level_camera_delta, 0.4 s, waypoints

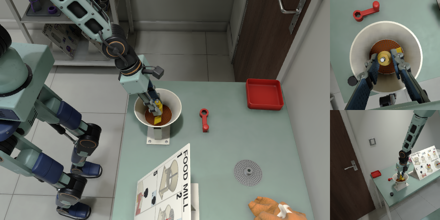R -42 758 553, 34 94 -4, -11 0 -99, 29. Camera 888, -2 82 58, 100 2 0

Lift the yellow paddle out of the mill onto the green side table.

R500466500500500500472
